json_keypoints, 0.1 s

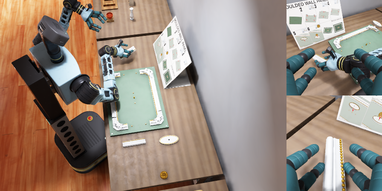R 557 63 94, 84 0 -54, 0 -100 0, 49, tips 19 -32 131, 19 32 131, -19 23 132, -19 -24 132. L 426 154 348, 43 -73 -53, -86 -50 0, 63, tips 19 40 131, 19 -39 131, -19 -39 131, -19 39 131. Base. Camera -167 -952 1486, 34 40 -85, 77 -64 1
{"right": {"points": [455.7, 62.6, 158.4, 556.8, 96.8, 93.7, 556.7, 28.3, 93.5], "thumb": [18.6, -32.3, 131.3], "index": [18.6, 32.4, 131.0], "middle": [-18.6, 23.1, 132.3], "ring": [-18.6, -23.7, 132.3]}, "left": {"points": [374.3, 242.3, 411.7, 389.8, 133.4, 348.2, 461.4, 175.2, 348.1], "thumb": [18.6, 39.7, 130.9], "index": [18.6, -39.5, 131.0], "middle": [-18.6, -39.5, 130.8], "ring": [-18.6, 39.3, 131.3]}, "base": [0.0, 0.0, 0.000]}

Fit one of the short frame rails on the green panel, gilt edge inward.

{"right": {"points": [455.4, 62.7, 158.6, 556.5, 96.8, 93.9, 556.4, 28.5, 93.8], "thumb": [18.6, -32.4, 131.3], "index": [18.6, 32.4, 131.5], "middle": [-18.6, 4.1, 126.3], "ring": [-18.6, -4.7, 126.3]}, "left": {"points": [374.0, 242.5, 411.7, 389.6, 133.7, 348.3, 460.9, 175.4, 348.2], "thumb": [18.6, 39.5, 130.9], "index": [18.6, -39.2, 131.0], "middle": [-18.6, -39.6, 130.8], "ring": [-18.6, 40.1, 130.9]}, "base": [-15.5, 31.0, -0.107]}
